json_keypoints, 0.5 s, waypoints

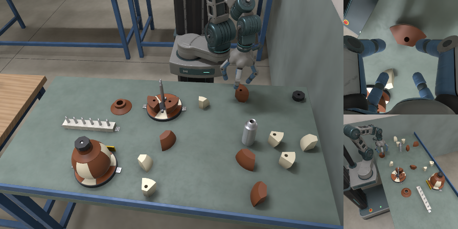R 308 241 977, 3 -7 -100, 100 -8 3, 79, tips 0 -49 157, 49 0 157, 0 49 158, -49 0 157. Base. Camera 1253 166 1785, -65 -17 -74, -16 98 -9
{"arm": {"points": [304.4, 250.0, 1097.0, 258.4, 245.4, 975.8, 356.7, 237.2, 978.9], "thumb": [0.0, -48.8, 157.4], "index": [48.7, 0.0, 157.4], "middle": [0.0, 48.9, 157.6], "ring": [-48.9, 0.0, 157.5]}, "base": [0.0, 0.0, 0.000]}

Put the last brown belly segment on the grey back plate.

{"arm": {"points": [291.7, 289.5, 1055.6, 249.2, 294.2, 933.0, 343.8, 265.0, 939.2], "thumb": [0.0, -49.0, 157.5], "index": [48.7, 0.0, 157.5], "ring": [-49.4, 0.0, 157.5]}}
